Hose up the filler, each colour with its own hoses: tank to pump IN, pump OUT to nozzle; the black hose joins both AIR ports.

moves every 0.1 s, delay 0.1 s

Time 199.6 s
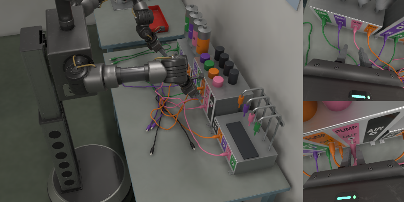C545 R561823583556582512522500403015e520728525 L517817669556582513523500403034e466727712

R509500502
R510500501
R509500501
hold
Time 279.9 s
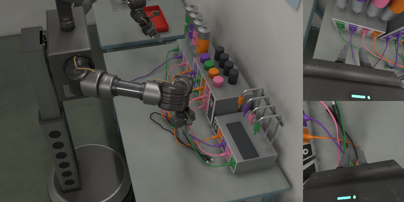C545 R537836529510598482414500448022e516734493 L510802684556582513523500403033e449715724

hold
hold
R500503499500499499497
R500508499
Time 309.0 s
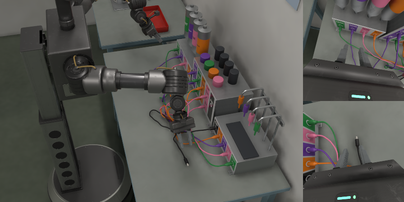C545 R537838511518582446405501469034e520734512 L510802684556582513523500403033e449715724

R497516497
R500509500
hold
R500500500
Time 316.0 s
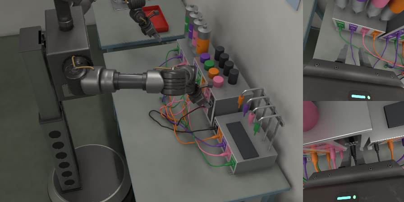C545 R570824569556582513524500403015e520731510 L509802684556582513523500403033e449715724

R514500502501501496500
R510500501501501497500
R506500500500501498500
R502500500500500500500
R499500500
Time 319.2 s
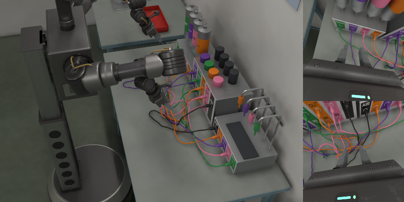C545 R520812557556582513523500403034e518714521 L510802684556582513523500403033e449715724

hold
hold
hold
hold
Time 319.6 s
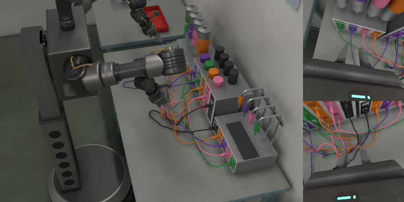C545 R520812557556582513523500403034e518714521 L510802684556582513523500403033e449715724

hold
hold
hold
hold
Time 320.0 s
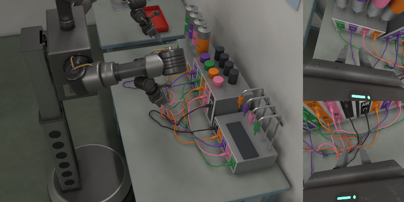C545 R520812557556582513523500403034e518714521 L510802684556582513523500403033e449715724

done
